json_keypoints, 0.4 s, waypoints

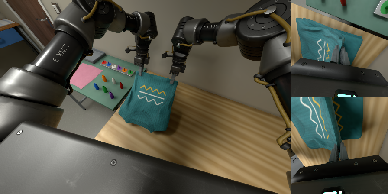R 582 -30 986, -19 3 -98, 97 -15 -19, 7. L 609 175 982, -20 4 -98, 97 -14 -20, 7. Base. Head 14 54. Camera 121 18 1429, 56 14 -81, 25 -97 0
{"right": {"points": [604.5, -33.9, 1103.8, 568.5, -28.2, 988.7, 594.7, -32.2, 983.5]}, "left": {"points": [632.8, 170.9, 1099.6, 621.8, 173.5, 979.4, 595.6, 177.2, 984.9]}, "base": [0.0, 0.0, 0.000], "head": [0.251, 0.950]}

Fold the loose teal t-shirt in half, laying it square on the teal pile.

{"right": {"points": [622.6, -36.4, 1071.5, 590.1, -31.4, 955.5, 614.5, -35.1, 951.2]}, "left": {"points": [650.0, 168.5, 1068.5, 640.4, 170.7, 948.2, 616.3, 174.2, 952.8]}}
